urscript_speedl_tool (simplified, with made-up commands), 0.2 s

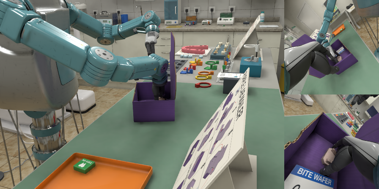R 53 444 1104, -1 100 0, 25 0 97, 60, tips 16 -3 124, 15 98 125, 6 44 68. L 25 289 1243, 0 98 -21, 1 21 98, 20, tips 15 -22 125, 15 -72 125, 7 -44 74. Base. Camera 1300, -2 34 94, 100 5 0

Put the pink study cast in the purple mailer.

right: speedl(in_tool([0.000, 0.000, -0.065, 0.00, 0.00, 0.00]), a=5)
right: rq_move(99)
right: set_thumb([-0.001, 0.015, 0.002])
right: set_index([0.001, -0.021, 0.002])
right: set_middle([0.000, -0.003, 0.019])
left: speedl(in_tool([0.000, 0.000, 0.000, 0.00, 0.00, 0.00]), a=5)
left: rq_move(202)
left: set_thumb([0.000, 0.000, 0.000])
left: set_index([0.000, 0.000, 0.000])
left: set_middle([0.000, 0.000, 0.000])
set_base([0.000, 0.000, 0.00])
